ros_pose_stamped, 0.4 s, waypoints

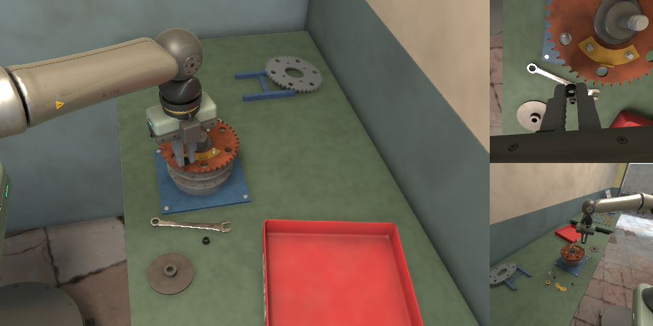R 539 -60 149, 0 0 -100, 96 28 0, 11. Camera 487 -669 777, 18 66 -73, 97 -22 4
pose: {position: {x: 0.5387, y: -0.0600, z: 0.1492}, orientation: {x: 0.602, y: 0.799, z: 0.002, w: 0.001}}
gripper: {position: 0.0110}

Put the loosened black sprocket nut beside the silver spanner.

pose: {position: {x: 0.5280, y: -0.0983, z: 0.1410}, orientation: {x: 0.863, y: 0.505, z: 0.000, w: -0.001}}
gripper: {position: 0.0000}
